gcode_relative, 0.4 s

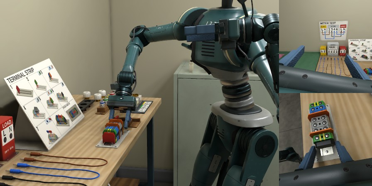R 417 -147 32, 32 55 -77, 87 -49 1, 53. L 371 465 457, 91 -41 -7, -41 -87 -26, 110. Base. Camera 841 1571 602, -28 -93 -24, -96 29 -2

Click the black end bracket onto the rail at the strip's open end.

T1 G91 G1 X-2.6 Y-6.7 Z26.9 A0.1 B0.6 C0.0 S25.7
